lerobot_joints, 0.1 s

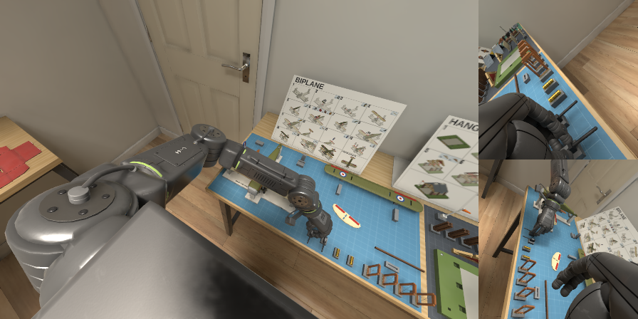R joints 72 114 -81 113 129 -66 -72, 301 -450 1045, -1 0 -100, 50 87 0, 50, tips 13 8 104, 20 70 105, 5 70 105, -8 34 55, -18 33 50. L joints 62 19 -99 96 68 -40 -11, 382 -88 826, -1 1 -100, -1 100 1, 3, tips 13 -32 104, 20 -47 106, 5 -48 105, -8 -34 54, -18 -33 49. Torso joints 773. Base. Head 32 53. Camera 116 37 1436, 52 32 -79, 52 -85 0
{"right_j1.pos": 72.4, "right_j2.pos": 114.4, "right_j3.pos": -80.9, "right_j4.pos": 112.8, "right_j5.pos": 129.1, "right_j6.pos": -65.7, "right_j7.pos": -71.9, "right_grip.pos": 62, "right_thumb_x.pos": 12.6, "right_thumb_y.pos": 7.8, "right_thumb_z.pos": 104.2, "right_index_x.pos": 19.7, "right_index_y.pos": 70.1, "right_index_z.pos": 105.3, "right_middle_x.pos": 4.9, "right_middle_y.pos": 70.4, "right_middle_z.pos": 104.9, "right_ring_x.pos": -8.0, "right_ring_y.pos": 33.8, "right_ring_z.pos": 55.5, "right_little_x.pos": -18.0, "right_little_y.pos": 32.9, "right_little_z.pos": 49.9, "left_j1.pos": 62.2, "left_j2.pos": 18.8, "left_j3.pos": -99.3, "left_j4.pos": 95.5, "left_j5.pos": 68.0, "left_j6.pos": -39.7, "left_j7.pos": -10.7, "left_grip.pos": 3, "left_thumb_x.pos": 12.6, "left_thumb_y.pos": -31.8, "left_thumb_z.pos": 104.2, "left_index_x.pos": 20.3, "left_index_y.pos": -46.6, "left_index_z.pos": 105.5, "left_middle_x.pos": 5.4, "left_middle_y.pos": -47.6, "left_middle_z.pos": 104.9, "left_ring_x.pos": -8.3, "left_ring_y.pos": -34.2, "left_ring_z.pos": 53.7, "left_little_x.pos": -18.0, "left_little_y.pos": -32.9, "left_little_z.pos": 48.6, "t1.pos": 773.4, "forward.pos": 0.0, "left.pos": 0.0, "turn_left.pos": 0.0, "pan.pos": 31.6, "tilt.pos": 52.5}

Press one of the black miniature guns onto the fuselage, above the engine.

{"right_j1.pos": 72.4, "right_j2.pos": 114.4, "right_j3.pos": -80.9, "right_j4.pos": 112.8, "right_j5.pos": 129.1, "right_j6.pos": -65.7, "right_j7.pos": -71.9, "right_grip.pos": 62, "right_thumb_x.pos": 12.5, "right_thumb_y.pos": 7.9, "right_thumb_z.pos": 104.2, "right_index_x.pos": 19.4, "right_index_y.pos": 70.6, "right_index_z.pos": 105.3, "right_middle_x.pos": 4.9, "right_middle_y.pos": 70.3, "right_middle_z.pos": 104.9, "right_ring_x.pos": -8.0, "right_ring_y.pos": 33.8, "right_ring_z.pos": 54.7, "right_little_x.pos": -17.9, "right_little_y.pos": 32.9, "right_little_z.pos": 50.0, "left_j1.pos": 62.2, "left_j2.pos": 18.8, "left_j3.pos": -99.3, "left_j4.pos": 95.5, "left_j5.pos": 68.0, "left_j6.pos": -39.7, "left_j7.pos": -10.8, "left_grip.pos": 0, "left_thumb_x.pos": 13.6, "left_thumb_y.pos": -44.1, "left_thumb_z.pos": 99.7, "left_index_x.pos": 19.1, "left_index_y.pos": -39.7, "left_index_z.pos": 102.8, "left_middle_x.pos": 5.1, "left_middle_y.pos": -43.2, "left_middle_z.pos": 103.0, "left_ring_x.pos": -8.3, "left_ring_y.pos": -34.2, "left_ring_z.pos": 51.6, "left_little_x.pos": -17.1, "left_little_y.pos": -33.9, "left_little_z.pos": 46.7, "t1.pos": 773.4, "forward.pos": 0.1, "left.pos": 0.1, "turn_left.pos": 0.0, "pan.pos": 31.6, "tilt.pos": 52.5}
